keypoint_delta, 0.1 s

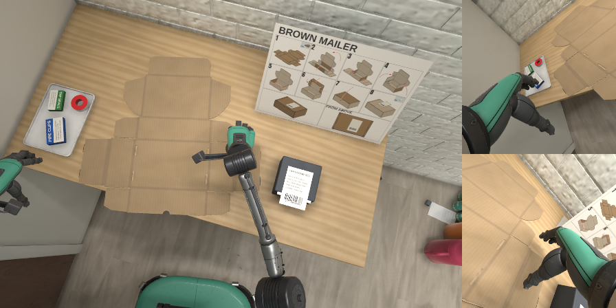R 10 948 268, 0 100 -6, 3 6 100, 96, tips 15 -12 123, 21 106 124, 4 106 125, -13 107 122, -28 104 102. L -524 851 150, 0 100 -4, -7 -4 -100, 96, tips 15 12 123, 21 -106 124, 4 -106 125, -13 -107 122, -28 -104 102. Base. Camera 1874, 0 97 25, 100 0 0

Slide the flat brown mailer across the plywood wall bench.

R500500500500501500500501500t500500500i500500500m500500500r500500500l500500500 L528527536502501501498501501t500500500 B500500500
